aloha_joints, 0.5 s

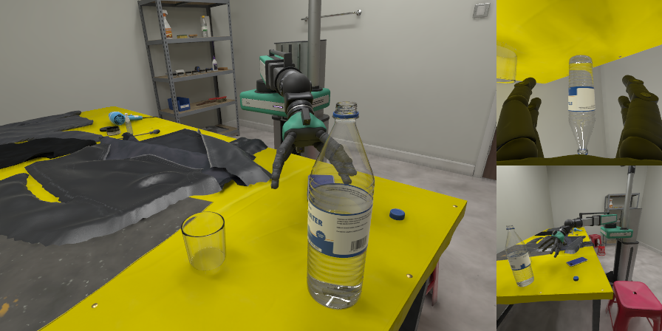R joints -47 83 125 -1 -36 -90, 658 645 886, 56 58 -59, -73 69 0, 126, tips 18 -74 147, 18 74 147, -18 74 147, -18 -74 147. Torso joints 701. Camera 1103 941 1141, -62 -68 -39, -71 70 -6
[-0.816, 0.083, 0.125, -0.009, -0.631, -1.562, 1.00, 0.018, -0.074, 0.147, 0.018, 0.074, 0.147, -0.018, 0.074, 0.147, -0.018, -0.074, 0.147, 0.701]

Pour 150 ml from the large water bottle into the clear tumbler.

[-0.818, 0.120, 0.161, 0.001, -0.631, -1.574, 1.00, 0.018, -0.074, 0.147, 0.018, 0.074, 0.147, -0.018, 0.074, 0.147, -0.018, -0.074, 0.147, 0.701]
